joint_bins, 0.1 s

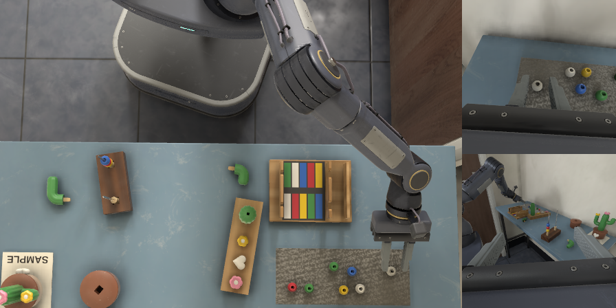R joints 92 12 48 102 51 98 50, 356 -315 277, 34 93 -11, 94 -33 11, 110. L joints 18 50 -59 80 111 47 72, 535 660 49, 78 27 -57, 33 -94 1, 31. Torso joints 390. Base. Camera 604 321 1434, -12 -5 -99, -34 94 0

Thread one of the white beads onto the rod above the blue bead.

128 128 128 128 128 128 128 255 128 130 129 127 130 126 127 71 128 128 128 128
